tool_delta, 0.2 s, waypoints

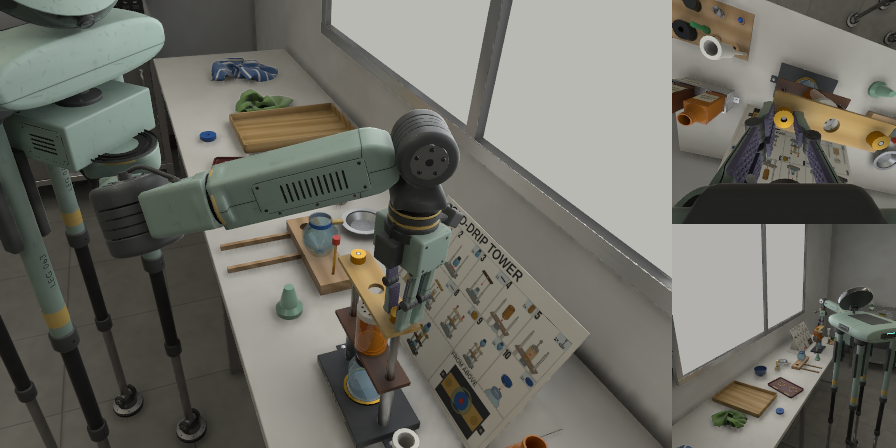R 108 509 531, 0 100 0, -60 0 80, 23. Base. Camera 785, 2 57 82, 100 -4 0

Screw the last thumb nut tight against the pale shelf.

R501499500500500604494 B500500500
